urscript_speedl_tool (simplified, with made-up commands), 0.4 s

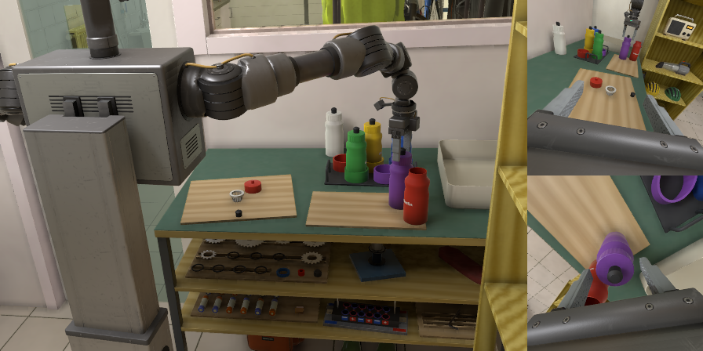R 371 644 1522, 0 100 0, 55 0 84, 76. L -382 629 1643, 98 18 -5, -6 0 -100, 96. Base. Camera 830, -3 41 91, 100 7 0

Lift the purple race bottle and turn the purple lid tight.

right: speedl(in_tool([-0.002, 0.000, 0.023, 0.00, 0.00, 0.00]), a=5)
right: rq_move(172)
left: speedl(in_tool([0.000, 0.000, 0.000, 0.00, 0.00, 0.00]), a=5)
left: rq_move(33)
set_base([0.000, 0.000, 0.000])
